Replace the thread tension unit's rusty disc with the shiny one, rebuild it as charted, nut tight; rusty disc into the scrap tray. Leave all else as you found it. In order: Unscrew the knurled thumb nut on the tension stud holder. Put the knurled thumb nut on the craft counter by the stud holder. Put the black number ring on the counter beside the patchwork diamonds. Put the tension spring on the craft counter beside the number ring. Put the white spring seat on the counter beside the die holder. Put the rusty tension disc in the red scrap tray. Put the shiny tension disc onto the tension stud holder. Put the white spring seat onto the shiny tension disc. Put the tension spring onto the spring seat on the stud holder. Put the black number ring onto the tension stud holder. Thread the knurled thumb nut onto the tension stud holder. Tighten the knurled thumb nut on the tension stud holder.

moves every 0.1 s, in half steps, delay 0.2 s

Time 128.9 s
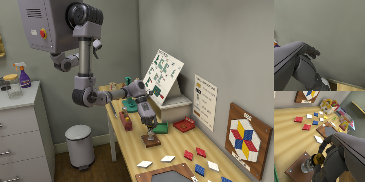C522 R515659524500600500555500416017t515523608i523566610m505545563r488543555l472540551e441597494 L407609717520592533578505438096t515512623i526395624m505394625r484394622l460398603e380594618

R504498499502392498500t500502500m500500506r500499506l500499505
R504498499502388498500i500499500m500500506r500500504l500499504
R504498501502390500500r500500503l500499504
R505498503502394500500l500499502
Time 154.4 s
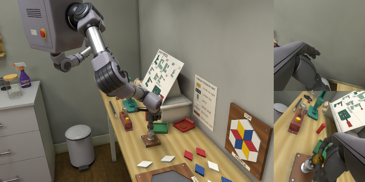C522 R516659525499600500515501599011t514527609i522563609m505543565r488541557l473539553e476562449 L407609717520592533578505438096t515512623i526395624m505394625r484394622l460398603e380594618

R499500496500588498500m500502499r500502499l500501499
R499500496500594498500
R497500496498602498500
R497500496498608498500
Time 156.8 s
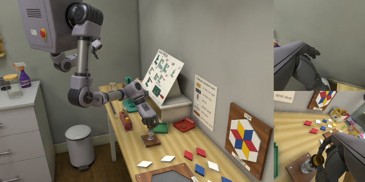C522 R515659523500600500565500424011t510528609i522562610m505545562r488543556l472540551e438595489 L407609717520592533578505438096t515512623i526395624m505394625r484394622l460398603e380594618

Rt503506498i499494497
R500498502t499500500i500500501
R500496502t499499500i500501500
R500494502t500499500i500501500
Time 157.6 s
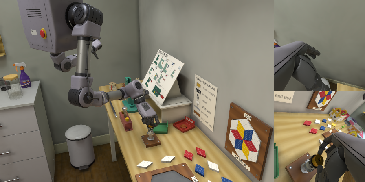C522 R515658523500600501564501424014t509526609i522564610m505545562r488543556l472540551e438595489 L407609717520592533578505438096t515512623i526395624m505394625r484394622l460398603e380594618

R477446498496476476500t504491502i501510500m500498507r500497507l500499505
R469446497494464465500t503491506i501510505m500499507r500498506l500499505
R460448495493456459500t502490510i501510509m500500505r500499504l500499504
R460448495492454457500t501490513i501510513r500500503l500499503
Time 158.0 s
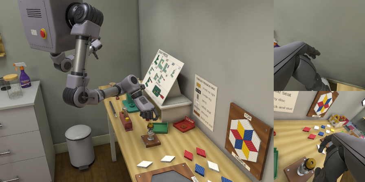C522 R514649523505600500569496428025t512519608i523573610m505544567r488541560l473539553e431592486 L407609717520592533578505438096t515512623i526395624m505394625r484394622l460398603e380594618

R460448495493456459500i500504509l500499502
R463450498496462466500t500498504i500503505m500500501
R473456499498474476500t500500501
R486468499500486488500
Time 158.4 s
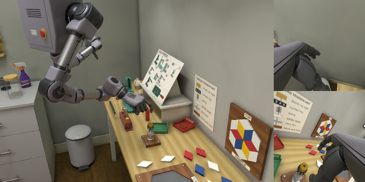C522 R506636522538593501583467456045t514505623i524587623m505543573r489540566l473538559e410580478 L407609717520592533578505438096t515512623i526395624m505394625r484394622l460398603e380594618

R494482501
R498494500
hold
hold
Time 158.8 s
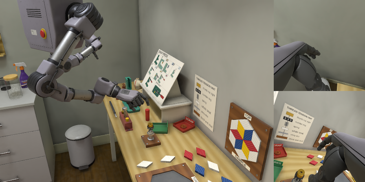C522 R503628522547588505584457467046t515505624i524588625m505543574r489540566l473537559e405572473 L407609717520592533578505438096t515512623i526395624m505394625r484394622l460398603e380594618

hold
hold
hold
hold
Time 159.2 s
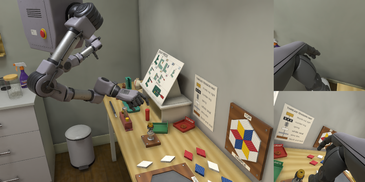C522 R503628522547588505584457467046t515505624i524588625m505543574r489540566l473537559e405572473 L407609717520592533578505438096t515512623i526395624m505394625r484394622l460398603e380594618

hold
hold
hold
hold
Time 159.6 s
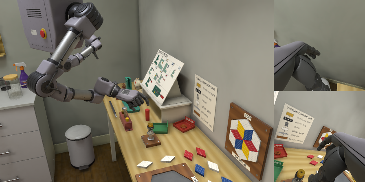C522 R503628522547588505584457467046t515505624i524588625m505543574r489540566l473537559e405572473 L407609717520592533578505438096t515512623i526395624m505394625r484394622l460398603e380594618

done
